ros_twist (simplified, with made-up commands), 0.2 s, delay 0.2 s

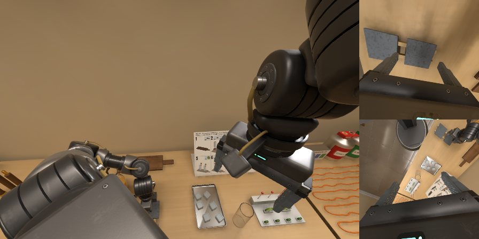R 312 54 587, 0 0 -100, 0 100 0, 110. L 237 371 70, 0 0 -100, 70 72 0, 102. Base. Head 41 37. Camera 115 58 856, 60 53 -60, 66 -75 0

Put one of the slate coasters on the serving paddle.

right_twist: {linear: {x: 0.000, y: 0.000, z: 0.000}, angular: {x: 0.00, y: 0.00, z: 0.00}}
right_gripper: {position: 0.110}
left_twist: {linear: {x: 0.000, y: 0.001, z: -0.052}, angular: {x: 0.00, y: 0.00, z: 0.00}}
left_gripper: {position: 0.102}
cmd_vel: {linear: {x: 0.000, y: 0.000}, angular: {z: 0.00}}
head: {pan: 0.00, tilt: 0.00}
